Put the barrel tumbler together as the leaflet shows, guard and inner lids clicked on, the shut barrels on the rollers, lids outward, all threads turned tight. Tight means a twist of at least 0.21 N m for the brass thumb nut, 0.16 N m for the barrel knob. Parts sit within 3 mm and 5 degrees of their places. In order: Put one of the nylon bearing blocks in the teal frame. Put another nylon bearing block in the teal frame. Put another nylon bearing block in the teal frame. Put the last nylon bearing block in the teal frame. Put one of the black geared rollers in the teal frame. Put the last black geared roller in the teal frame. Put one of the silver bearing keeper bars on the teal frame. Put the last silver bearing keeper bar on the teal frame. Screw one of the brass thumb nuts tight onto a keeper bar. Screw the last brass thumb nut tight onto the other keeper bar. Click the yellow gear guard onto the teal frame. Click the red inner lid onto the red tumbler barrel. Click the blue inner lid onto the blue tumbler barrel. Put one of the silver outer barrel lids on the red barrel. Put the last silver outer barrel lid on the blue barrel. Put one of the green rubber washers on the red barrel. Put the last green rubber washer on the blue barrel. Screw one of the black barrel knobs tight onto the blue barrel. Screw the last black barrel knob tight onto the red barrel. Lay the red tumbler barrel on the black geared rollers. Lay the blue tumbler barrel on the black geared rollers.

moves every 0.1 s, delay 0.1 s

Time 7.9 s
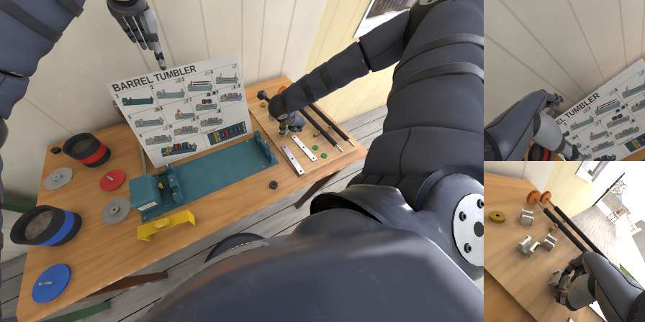C559 R549631368500600500579500561014t515526625i515566626m506544574r490540566l479539560e583526335 L449552364500600500543500410096t515512623i521394624m504394625r487393622l472396602e410537287

Rt501508498i501491497m500500498r500500498l500500498
Rt501515496i502485495m500500497r500500497l501500497
Rt501517495i502484495m500500497r500500497
Rt501518495m500500497r500500497l501501497
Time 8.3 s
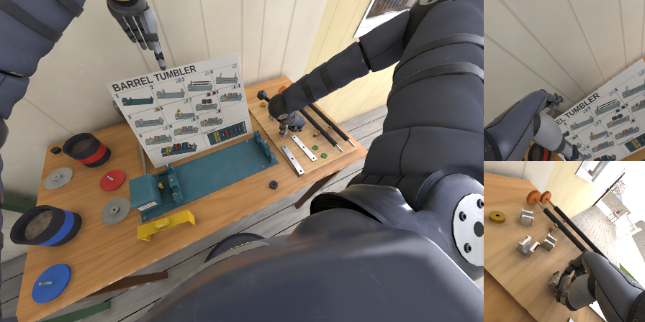C559 R549631368500600500579500561012t515527624i515564625m506544572r490540564l479539558e583526335 L449552364500600500543500410096t515512623i521394624m504394625r487393622l472396602e410537287

Ri503484495m500500497r500500497
Rm500500497r500500497l500500498
Rt502517495m500500497r500500497l500500498
hold
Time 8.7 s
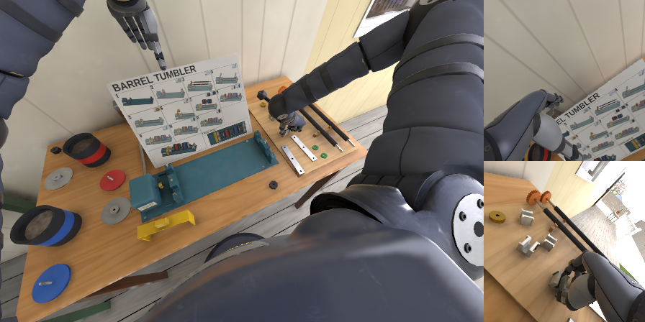C559 R549631368500600500579500561011t514528624i516564625m506544569r490540560l479540555e583526335 L449552364500600500543500410096t515512623i521394624m504394625r487393622l472396602e410537287

R500494499m500500497r500501497l500501498
R500483499
R500470497501499500500m500500497l500501498
R501459492501497500500r499501499
